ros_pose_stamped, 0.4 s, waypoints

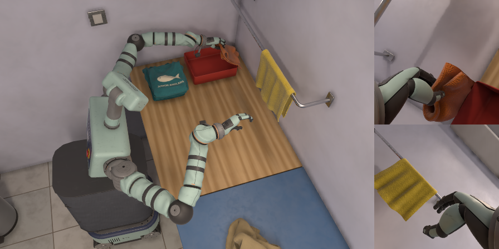R 641 -178 1171, 78 13 -62, 61 10 79, 42, tips 13 12 105, 18 67 105, 4 67 105. L 742 473 983, 57 14 -81, -82 14 -55, 6, tips 15 -35 103, 18 -53 105, 4 -53 105. Base. Camera 249 -884 2265, 12 56 -82, 98 -22 0
right_pose: {position: {x: 0.6406, y: -0.1783, z: 1.1713}, orientation: {x: 0.582, y: 0.685, z: 0.334, w: 0.285}}
right_gripper: {position: 0.0423}
right_thumb: {thumb_x: 0.0126, thumb_y: 0.0121, thumb_z: 0.1046}
right_index: {index_x: 0.0176, index_y: 0.0672, index_z: 0.1053}
right_middle: {middle_x: 0.0036, middle_y: 0.0668, middle_z: 0.1053}
left_pose: {position: {x: 0.7424, y: 0.4731, z: 0.9826}, orientation: {x: -0.640, y: 0.704, z: -0.144, w: 0.271}}
left_gripper: {position: 0.0057}
left_thumb: {thumb_x: 0.0151, thumb_y: -0.0346, thumb_z: 0.1031}
left_index: {index_x: 0.0183, index_y: -0.0529, index_z: 0.1052}
left_middle: {middle_x: 0.0036, middle_y: -0.0529, middle_z: 0.1052}
base: {forward: 0.0000, left: 0.0000, turn_left: 0.000}

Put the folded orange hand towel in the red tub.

right_pose: {position: {x: 0.6404, y: -0.1783, z: 1.1714}, orientation: {x: 0.582, y: 0.684, z: 0.334, w: 0.284}}
right_gripper: {position: 0.0428}
right_thumb: {thumb_x: 0.0125, thumb_y: 0.0115, thumb_z: 0.1037}
right_index: {index_x: 0.0177, index_y: 0.0670, index_z: 0.1052}
right_middle: {middle_x: 0.0035, middle_y: 0.0673, middle_z: 0.1053}
left_pose: {position: {x: 0.6580, y: 0.4817, z: 0.8792}, orientation: {x: -0.662, y: 0.737, z: -0.032, w: 0.129}}
left_gripper: {position: 0.0000}
left_thumb: {thumb_x: 0.0152, thumb_y: -0.0546, thumb_z: 0.0935}
left_index: {index_x: 0.0168, index_y: -0.0383, index_z: 0.0994}
left_middle: {middle_x: 0.0039, middle_y: -0.0445, middle_z: 0.1015}
base: {forward: 0.0000, left: -0.0002, turn_left: 0.000}
